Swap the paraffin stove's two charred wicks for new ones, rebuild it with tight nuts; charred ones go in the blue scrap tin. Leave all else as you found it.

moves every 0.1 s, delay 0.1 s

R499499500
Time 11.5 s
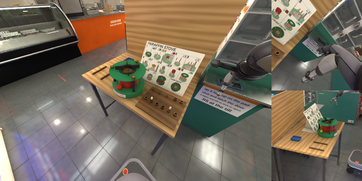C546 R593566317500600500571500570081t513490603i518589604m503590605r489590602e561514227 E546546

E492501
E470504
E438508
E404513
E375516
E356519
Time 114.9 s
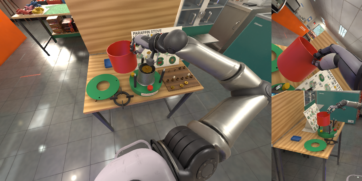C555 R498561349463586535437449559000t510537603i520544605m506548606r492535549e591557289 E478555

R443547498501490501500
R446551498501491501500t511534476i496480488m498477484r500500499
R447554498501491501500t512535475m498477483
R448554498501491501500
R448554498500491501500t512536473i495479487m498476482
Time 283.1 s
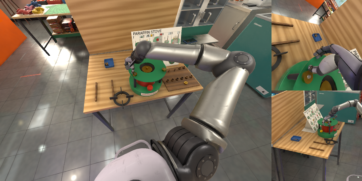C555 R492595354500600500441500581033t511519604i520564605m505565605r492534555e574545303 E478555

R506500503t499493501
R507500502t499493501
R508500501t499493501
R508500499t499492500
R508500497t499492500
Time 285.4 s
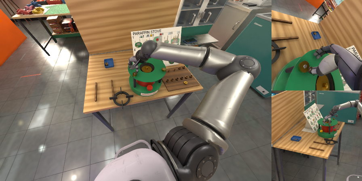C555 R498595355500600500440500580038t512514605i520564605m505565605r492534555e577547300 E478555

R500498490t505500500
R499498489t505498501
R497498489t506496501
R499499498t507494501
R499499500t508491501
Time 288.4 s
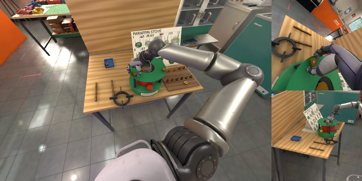C555 R499594346500600500410500543039t513513604i520564605m505565605r492534555e583552297 E478555

hold
Rt500503500i500497500m500497500
R500500500t500505500i500496500m500495500
R500500501i500496500
Rt500504500i500496500m500495500
Rt500504500i500496500m500495500
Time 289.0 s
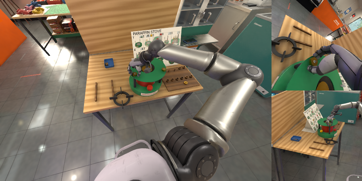C555 R499595346500600500410500543030t513518604i520560605m505560605r492534555e583552297 E478555

R499499500t500504500i500496500m500495500
R499499500500501500500t499504500i500496500m500495500
R499499500500505500500t499502500i500496500m500495500
R499499500500510500500t500499500i500496500m500501500
R499500499500513500500t500506499i500498500m500497499
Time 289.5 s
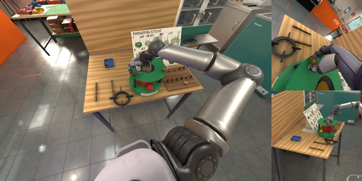C555 R499595347500600500411500545022t513520605i520555605m505555606r492534555e583552297 E478555

R500500499500515500500t502521494i499493498m500491496r500500498e502500498
R500500499500516500500t503528490i498489496m499487494
R499499499500516500500r500500497
R499499500500516500500t504526490i498488496m499486494
R499499500500516500500t504529488i498487495m500485493r500500498
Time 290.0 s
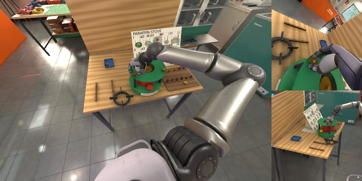C555 R499595346500600500420500561018t512523604i520554605m505554605r492534553e583551297 E478555

R499499500500516500500t505532486i498485494m500483492r500500498
R499499500500516500500t506535483i498484493m499481491r500500498
R500499500500516500500i498484494r500500498
R500499500500516500500i498485494r500500498
R500499501500517500500r500501498
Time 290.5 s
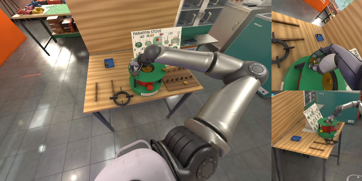C555 R499595346500600500435500576016t512524604i520552605m501553605r492534550e583549297 E478555

R499499500500517500500t504531486i497485494m505487494
R498499500500516500500t503527489i496486495m505489495r500501499
R498499500500516500500t504530486i496484494m503487493r500501499e493495504
R498499500500516500500t505534484i496483493m501484492
R498499500500516499500i496482493
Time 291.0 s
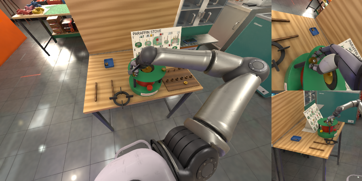C555 R499595347499600500456500590016t511524604i521553605m503552605r492535548e580546298 E478555

R498499500500516499500r499501499
R498499500500516500500
R498499499500516500500
R499499499500516500500t510534484
R499499499500516500500
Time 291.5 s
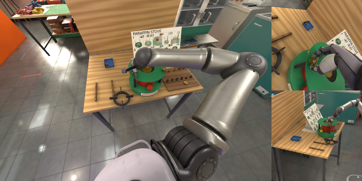C555 R499595347500600500474500597016t508524604i521552605m506553605r491536547e577543299 E478555

R499499499500516500500
R498499499500516500500t512534483i496482492
R498499499500516499500
R498499499500516499500
R498499499500516500500t514534483i499483493
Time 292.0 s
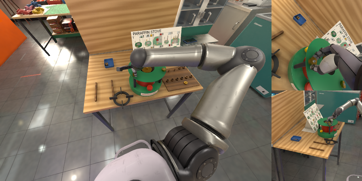C555 R499595347500600500497500600016t507524604i518553605m507553605r491536547e572540300 E478555

R498499499500516500500e487496506
R498499499500516500500
R497499499500514500500t515535482i497482492m497483491
R497499499500510500500
R497499499500508500500
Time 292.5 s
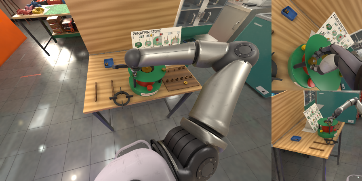C555 R499595347500600501518500598016t508524604i520553605m508553605r491536547e567537302 E478555

R497499499499506500500t517535482
R497499499499506500500
R497499499499506500500
R497499499500505500500
R497499499500505500500t518535481m496482491
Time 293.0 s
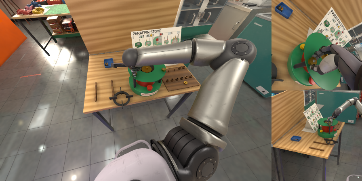C555 R499595347500600500526500597016t508524604i520553605m508553605r491536547e565536303 E478555

R497499499500505500500
R497499499500506500500
R496499500500506500500
R496499500500506500500
R496499500500506500500
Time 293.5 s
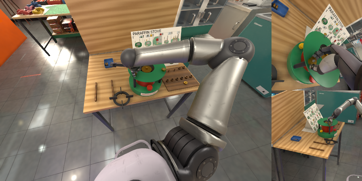C555 R499595347500600500533500595016t510524604i520553605m508552605r491536547e563535304 E478555

R497499500500506500500
R498500500500499500500
hold
R498500500500496500500
hold
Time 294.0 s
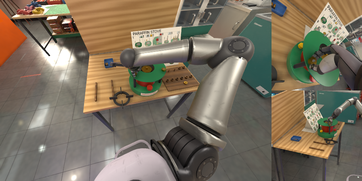C555 R500595347500600501535499594016t510524604i520553605m508552605r491536547e563535304 E478555

hold
R497499500t510520494i498490497m497490496
Rt499500500i500499500m500499500
R497498500t500499500i500501500m501501500
Rt501498500i500503500m501503500
Rt502497500i500504500m501504500
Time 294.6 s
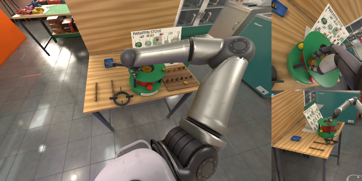C555 R500595347500600501533499594020t508521604i520554605m508553605r491536547e563535303 E478555

R499499499t503493500i500508500m500508500r500499502
Rt503492499i500507500m499510499r500499504
R500500499t502495500m497507500r500499504
Rt501499500m498503500r501499505
Rm498500500r501499504
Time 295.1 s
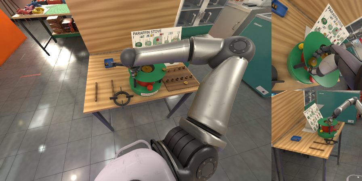C555 R500595347500600501533500594036t512514604i520562605m508563605r491535549e563535303 E478555

Rr500499504
R500500499
Rt500501500
hold
hold
R499499499
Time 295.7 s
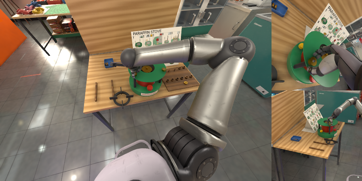C555 R500595347500600500533500594037t512514604i520563605m505564605r491534555e564535303 E478555

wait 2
R499499499500496500500
R499499499500490500500
R499499499500484500500
R499499499500479500500
R499499499500477500500
R499499499500476500500
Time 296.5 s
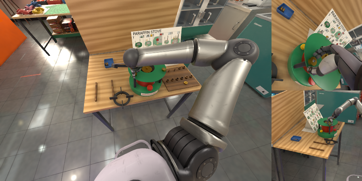C555 R500595347500600500520500598036t512515604i520563605m505564605r491534555e567536302 E478555

R498499499500475500500e520515495
R498499499500475500500
R499499499500475500500
R499499499500476500500
R499499499500477500500
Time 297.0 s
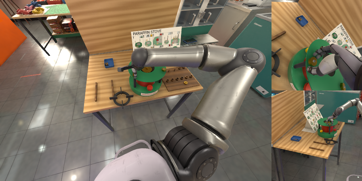C555 R499595347500600500487500599036t512515604i520563605m505564605r491534555e574541300 E478555

R498499499500478500500
R499499500500482500500
R499499500500487500500
hold
R499499499500496500500
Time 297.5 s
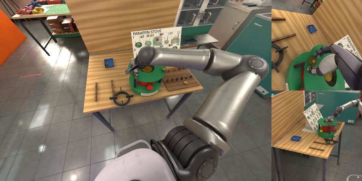C555 R499594347500600500461500592036t512515604i520563605m505564605r491534555e579545298 E478555

hold
hold
hold
hold
R499500500t500505500i499495500m500495500
R499501500
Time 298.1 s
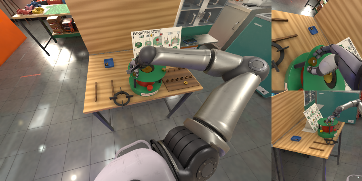C555 R499594347500600500457500590036t512515604i520563605m505564605r491534555e580546298 E478555

R499502500i500495500m500495500
Rt500504500i500495500m500496500
Ri500495500m500496500
Rt500501500i500495500m500496500
R500499499500503500500t500499500i500497500m500496500
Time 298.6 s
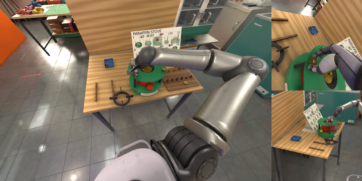C555 R499595347500600500457500590023t512520604i520555605m505556605r491534555e580546298 E478555

R500499499501508500500i500501500m500495500
R500500499501512500500i500501500m500498500
R499500499501514500500t501514497i499492498m500495498r500500499
R499500499500515500500t503525492i498486496m499490495r500500497
R499499499500516500500t502522493i498488496
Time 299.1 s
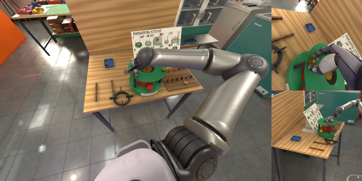C555 R499595347500600501466500594021t512520604i520554606m505554605r491534555e578544298 E478555

R499499499500516500500t504524491i498487495m499489494
R500499499500516500500m500489495r500500498
R500499499500516500500t505525490m500488494r500500498e489494505
R500499499500516500500t506528489i497486495m500486494r500500498
R500499499500515500500t507531487i497484494m499484493r500501498
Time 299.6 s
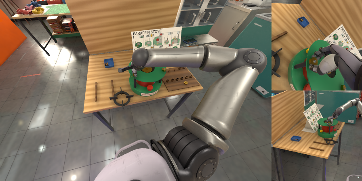C555 R499595347500600500489500599018t510523604i521552605m505554605r491534551e575541300 E478555

R500499499500512500500t508532485i497483493m499483491r500501498
R501499499500509500500i497484493r500501498
R501499499500507499500t509532485m499482491r500501498
R501499499500506499500
R501499499500506500500
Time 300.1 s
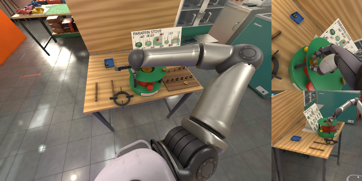C555 R499595347500600500503500600017t508523603i521551605m505555605r491535548e571539301 E478555

R501499499500506500500
R501499500500506500500t511532485i496484493r500501499
R501499500500506500500
R501499500500506500500
R501499500500506500500
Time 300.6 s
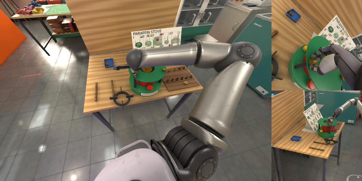C555 R499595347500600500510500599016t509524603i521551605m503553605r491536547e569538302 E478555

R501499500500506500500
R501499500500506500500
R500499499500500500500
Rt512532485i496483493m501484492
hold
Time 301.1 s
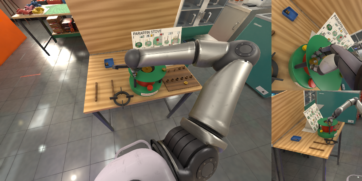C555 R499595347500600500516500599016t508524603i521551605m503553605r491537547e568537302 E478555

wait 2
Rt511528488i495485493m501486493
Rt505512497i497494498m501494498
R500498499t500499500i500501500m499500500
Rt500498500i501502500m499501500
Rt501498500i501503500m499502500
Rt501497500i500503500m500504500
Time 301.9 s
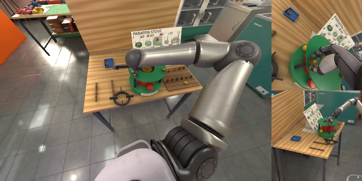C555 R499595347500600500514500599020t508522604i522553605m503555605r491537547e568537302 E478555

R499499499t502492500i500510500m501509500r500499503
Rt502494501i499511500m502507500r500499504
Rt502496501i498507500r500499504
Ri498502500r500499505
Rt501500500
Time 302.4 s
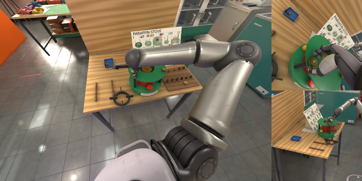C555 R499595347500600500514500599036t511515604i522564605m504563605r491536550e568537302 E478555

R498499500i499499500r500499504
Rt501500500
Rt501500500
Rm501500500
hold
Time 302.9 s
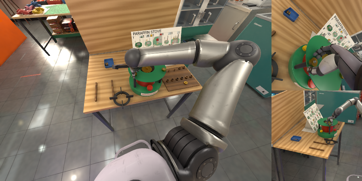C555 R499595347500600500514500599037t512515605i520564605m505564605r491534555e568537302 E478555

hold
R500500499500496500500
R500500499500491500500
R500499499500485500500
R500499499500481500500
R500499499500479500500
